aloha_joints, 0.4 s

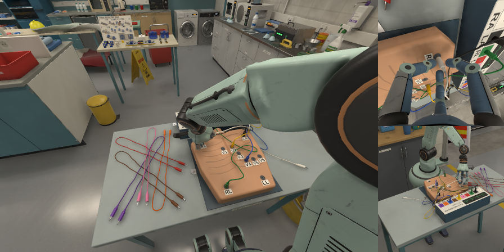R joints -18 4 120 -41 40 84, 428 41 96, 32 -29 -90, 74 -52 43, 20, tips 0 -19 146, 17 9 147, -14 5 145. Torso joints 186. Base. Head -13 46. Camera 56 192 587, 68 -16 -72, -22 -97 0
[-0.314, 0.067, 2.089, -0.716, 0.707, 1.463, 0.14, 0.000, -0.019, 0.146, 0.017, 0.009, 0.147, -0.014, 0.005, 0.145, 0.186, 0.000, 0.000, 0.000, -0.225, 0.799]

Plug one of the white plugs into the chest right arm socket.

[-0.169, 0.108, 1.925, -0.214, 0.835, 0.948, 0.16, 0.000, -0.019, 0.146, 0.018, 0.010, 0.147, -0.016, 0.008, 0.146, 0.186, 0.000, 0.000, 0.000, -0.223, 0.799]
